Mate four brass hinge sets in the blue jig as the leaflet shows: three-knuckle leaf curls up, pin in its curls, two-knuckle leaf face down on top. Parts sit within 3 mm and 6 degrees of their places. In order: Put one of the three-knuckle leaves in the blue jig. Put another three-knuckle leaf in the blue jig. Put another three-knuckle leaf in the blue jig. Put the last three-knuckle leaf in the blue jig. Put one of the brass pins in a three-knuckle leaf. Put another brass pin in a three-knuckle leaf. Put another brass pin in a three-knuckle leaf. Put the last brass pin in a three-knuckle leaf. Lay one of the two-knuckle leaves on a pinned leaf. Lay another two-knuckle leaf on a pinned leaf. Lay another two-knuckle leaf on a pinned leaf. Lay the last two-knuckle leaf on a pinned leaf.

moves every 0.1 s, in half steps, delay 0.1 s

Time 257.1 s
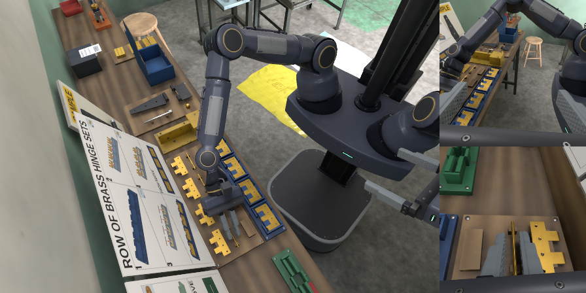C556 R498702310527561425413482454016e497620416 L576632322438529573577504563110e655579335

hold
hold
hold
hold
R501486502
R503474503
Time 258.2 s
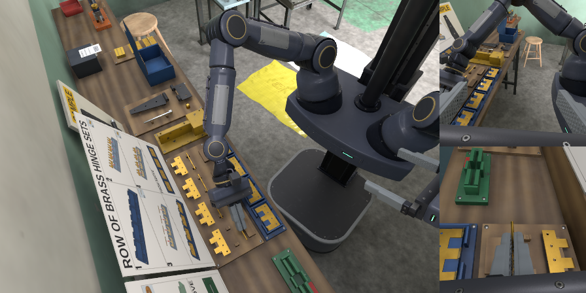C556 R505695314527561425413482455003e499613420 L576632322438529573577504563110e655579335

R568502538
R557510532
R543514522
R522514513
R508510505
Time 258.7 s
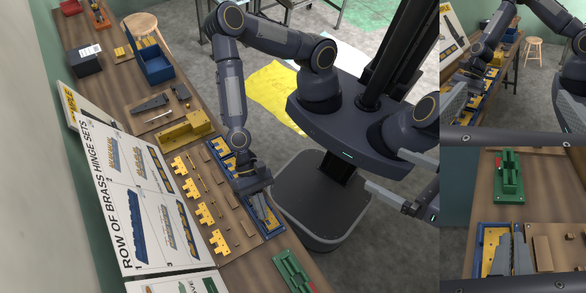C556 R520698322527561425413482455003e497613426 L576632322438529573577504563110e655579335

hold
hold
hold
R500504500499502498500
R500510500
R499510503
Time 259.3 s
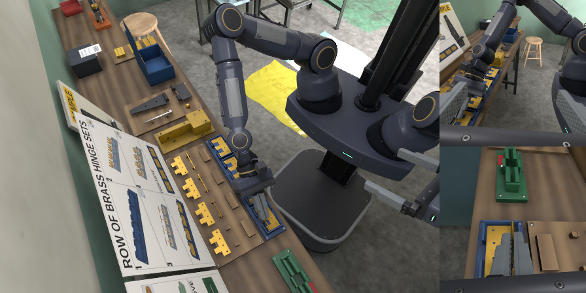C556 R520699322527560425412483455003e496615426 L576632322438529573577504563110e655579335

R501506502500500500514
hold
R501500502
hold
hold
hold
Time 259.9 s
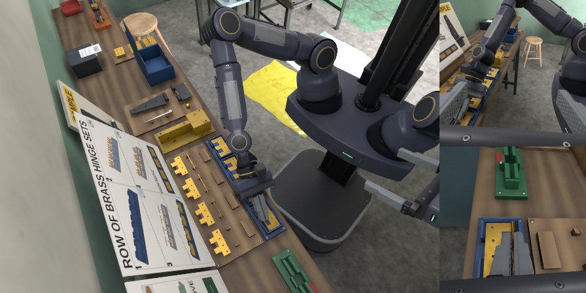C556 R520700322527560425412483455003e496616426 L576632323438529573577504563110e655579335

hold
hold
hold
hold
R501486502
R499474503
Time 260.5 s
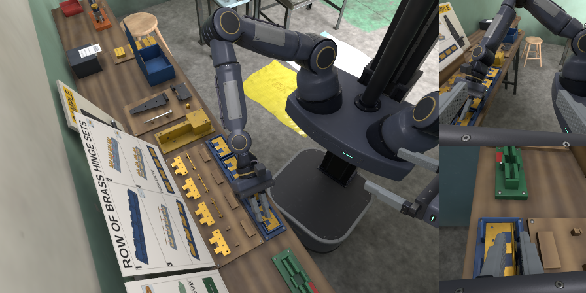C556 R520700322527560425412483455017e496616426 L576632322438529573577504563110e655579335

R479468508
R454470515501500502500
R423476523
R407488527501500502500
R396500531503500503500e492506518
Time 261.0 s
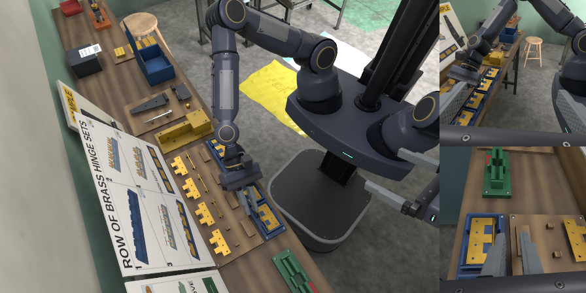C556 R508694325526561425412483455017e499609429 L576632322438529573577504563110e655579335

R403508531e488514513
R416516526e486520508
R439518519503502501500e488522502
R468516510e491516499
R491508504e495510498
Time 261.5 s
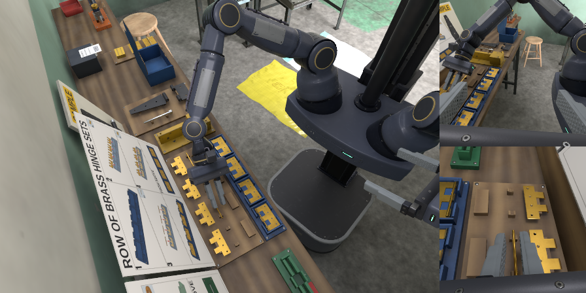C556 R487697331525563427412483455017e496612433 L576633323438529573577504563110e655579335

R501504502e497506497
Re499504498
hold
hold
R503508501498498501500
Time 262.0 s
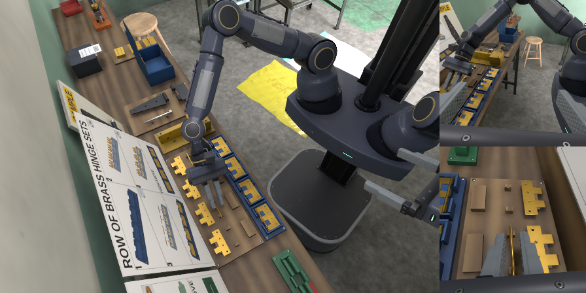C556 R487698332525563427412483455017e496613433 L576632323438529573577504563110e655579335

R502518499
R500518500
R502510499
R503506501
R503504501
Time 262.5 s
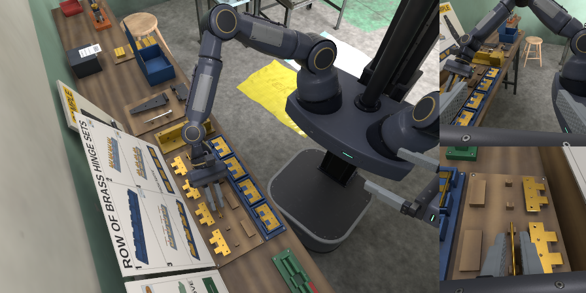C556 R487701331525563426413482455017e494616433 L576632323438529573577504563110e655579335

hold
hold
R501498502500500500484
hold
hold
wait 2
